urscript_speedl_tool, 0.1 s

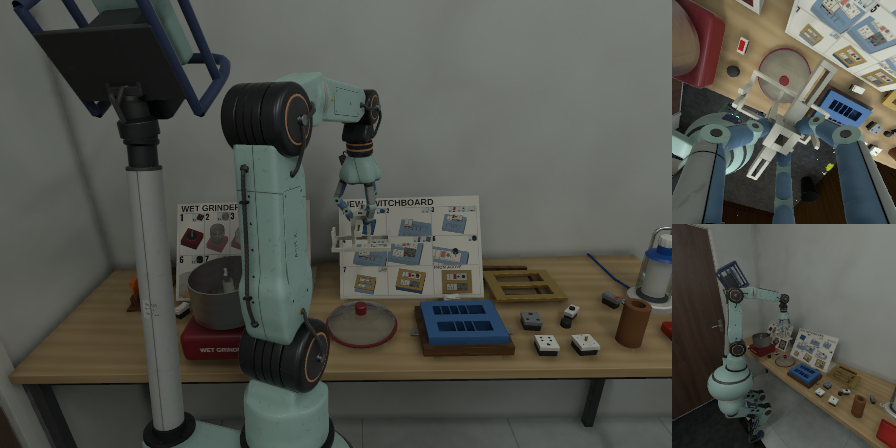R 39 392 919, -1 100 -1, 99 0 -11, 30, tips 0 -23 144, 20 11 145, -21 11 145. Base. Camera 724, -2 41 91, 100 5 0

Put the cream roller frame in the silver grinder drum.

speedl(in_tool([0.000, 0.000, 0.000, 0.00, 0.00, 0.00]), a=5)
rq_move(227)
set_thumb([0.000, 0.000, 0.000])
set_index([0.000, 0.000, 0.000])
set_middle([0.000, 0.000, 0.000])
set_base([-0.058, 0.170, 0.06])
